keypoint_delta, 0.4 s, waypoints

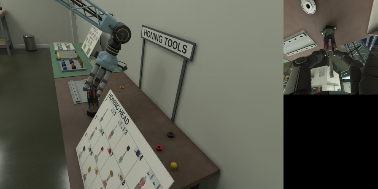R -195 391 790, -41 91 -9, 3 -8 -100, 27, tips 0 -28 176, 30 123 159, 0 22 178, -30 124 157. Camera 580, 4 48 88, 100 -9 0

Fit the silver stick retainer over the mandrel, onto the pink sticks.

R513482506505504517507501481t500492500i500502498m500513500r500500500
